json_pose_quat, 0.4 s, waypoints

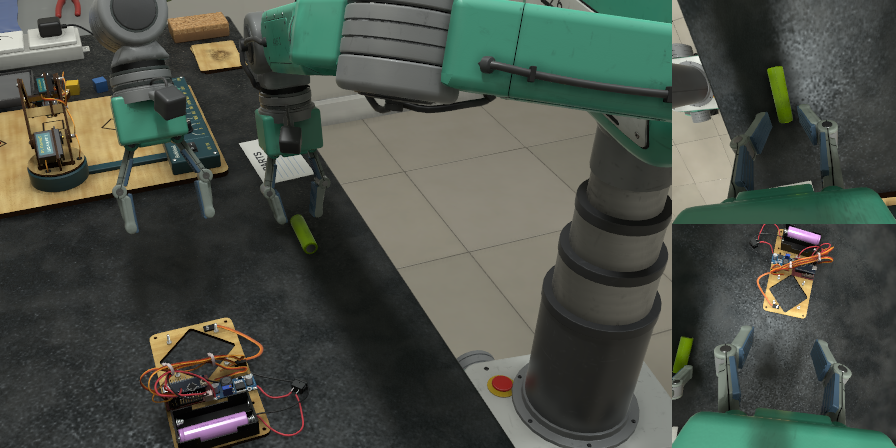R 582 32 875, -7 50 -87, 99 14 0, 69. L 425 -72 789, -3 25 -97, 99 11 0, 34. Base. Camera 550 752 1371, -17 -79 -59, -98 21 0
{"right": {"position": [0.582, 0.032, 0.875], "rotation": [0.195, -0.635, -0.728, -0.170], "gripper": 0.069}, "left": {"position": [0.425, -0.072, 0.789], "rotation": [0.095, -0.663, -0.738, -0.085], "gripper": 0.034}, "base": [0.000, 0.000, 0.000]}

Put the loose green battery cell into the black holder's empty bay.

{"left": {"position": [0.425, -0.072, 0.769]}}
